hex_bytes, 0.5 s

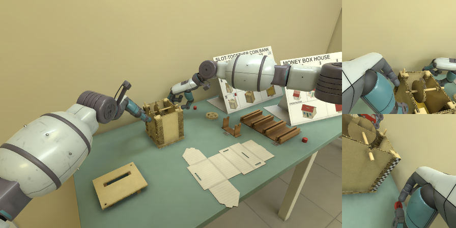R 10 464 849, -15 98 11, -96 -17 21, 7, tips 24 37 133, 27 75 135, 8 55 84. L -132 383 658, 61 71 35, 49 0 -87, 29, tips 21 -24 153, 22 -92 155, 9 -54 93. Base. Camera 517, -3 51 86, 100 6 0

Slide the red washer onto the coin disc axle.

9127E0676705B78AA2F86800800800800800800800800800800800800800800800C15800800800800800800800800800800800800
